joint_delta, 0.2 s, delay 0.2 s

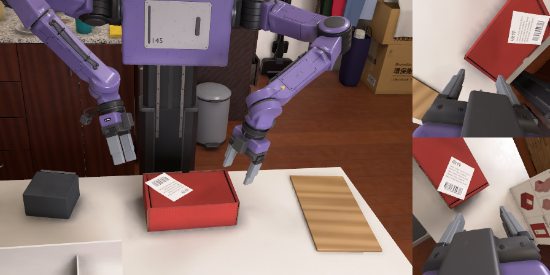R joints 126 42 25 134 17 40 -142, 448 -155 164, 53 26 -81, 84 -31 45, 82. L joints 94 44 68 99 -60 -74 15, 497 149 152, -5 -20 -98, -82 -55 15, 73. Torso joints 830. Base. Camera 1526 -122 873, -85 14 -51, 13 99 7

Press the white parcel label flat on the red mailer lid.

R499334567404873485462499 L498476485521451480438499 B500500500
